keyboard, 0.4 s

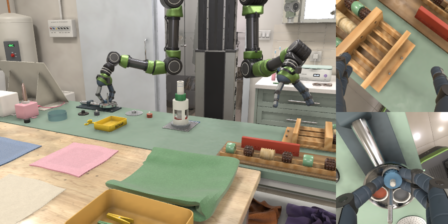R -360 414 1661, 0 100 0, 70 0 71, 22, tips 0 -20 145, 12 19 146, -12 19 146. L 499 322 1182, 7 87 -49, -99 0 -14, 126, tips 0 75 145, 12 -74 147, -12 -74 147. Base. Camera 465, -1 28 96, 100 2 0

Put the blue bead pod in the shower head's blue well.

R> a1 z3 thumb 0 -9 2 index 0 8 1 middle 0 8 1
